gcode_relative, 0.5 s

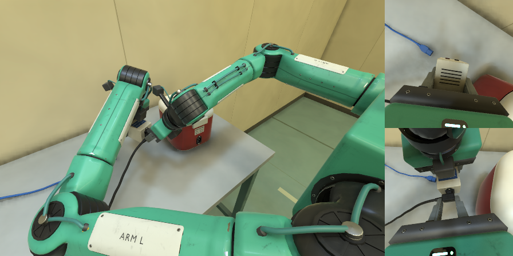R 577 209 139, 62 23 -75, 35 -94 0, 31. L 679 238 118, 25 10 -96, 33 -94 -1, 56. Camera 141 416 555, 58 -51 -63, -64 -77 2

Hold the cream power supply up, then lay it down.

T1 G91 G1 X1.9 Y2.2 Z1.4 A-0.7 B1.3 C-1.2 S0.0
T2 G91 G1 X0.0 Y0.1 Z0.0 A0.0 B0.0 C0.0 S45.8
